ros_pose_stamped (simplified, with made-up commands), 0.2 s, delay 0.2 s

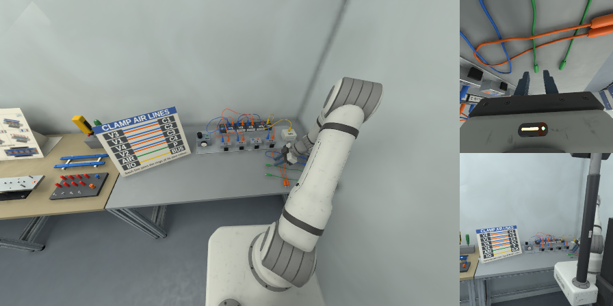R 527 -141 53, 12 54 -83, -98 21 -1, 29. Base. Camera 2 146 755, 65 -3 -76, -4 -100 0
pose: {position: {x: 0.5268, y: -0.1409, z: 0.0527}, orientation: {x: -0.602, y: 0.744, z: 0.179, w: 0.227}}
gripper: {position: 0.0286}
base: {forward: 0.0000, left: 0.0000, turn_left: 0.000}

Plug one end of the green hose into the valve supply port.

pose: {position: {x: 0.5298, y: -0.1276, z: 0.0469}, orientation: {x: -0.593, y: 0.736, z: 0.201, w: 0.257}}
